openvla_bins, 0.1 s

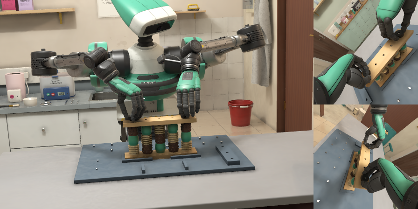R -81 37 1468, 4 98 20, 98 0 -19, 17, tips 13 31 124, 21 64 126, 3 62 125, -13 57 122, -28 59 109. L 94 27 1483, 7 97 22, 22 -23 95, 18, tips 16 -32 123, 21 -66 124, 4 -65 124, -13 -64 122, -28 -66 109. Base. Camera 490, -5 -98 -20

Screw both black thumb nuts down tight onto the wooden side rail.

128 128 128 130 160 136 5 128 128 128 128 128 128 128 128 128 128 128 128 128 128 128 128 128 128 130 162 134 8 128 128 129 128 128 128 128 128 128 128 128 128 128 128 128 128 128 128
